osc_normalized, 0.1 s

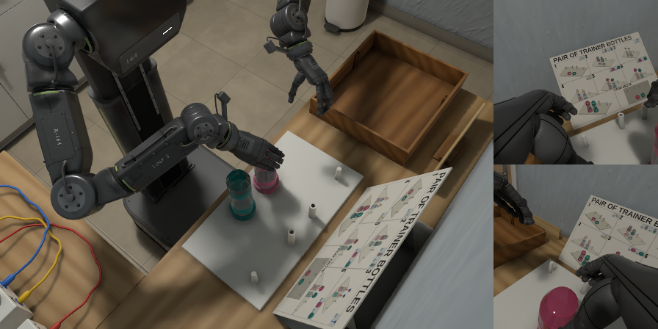R 470 -2 191, -9 41 -91, 97 22 0, 81, tips 13 -9 104, 18 89 104, 3 89 105, -10 90 102, -23 85 87. L 484 152 219, 16 -46 -87, -99 -6 -14, 74, tips 13 4 104, 18 -82 105, 3 -82 105, -11 -82 102, -24 -83 89. Base. Camera 863 -430 1074, -38 36 -85, 76 65 -6

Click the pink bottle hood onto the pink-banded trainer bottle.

[0.010, -0.119, 0.020, 0.006, -0.016, -0.063, -1.00, 0.000, 0.000, 0.000, 0.000, 0.000, 0.000, 0.000, 0.000, 0.000, 0.000, 0.000, 0.000, 0.000, 0.000, 0.000, 0.000, 0.000, 0.000, 0.000, 0.000, 0.000, -0.84, 0.000, 0.000, 0.000, 0.000, 0.000, 0.000, 0.000, 0.000, 0.000, 0.000, 0.000, 0.000, 0.000, 0.000, 0.000, 0.000, 0.000, 0.000]
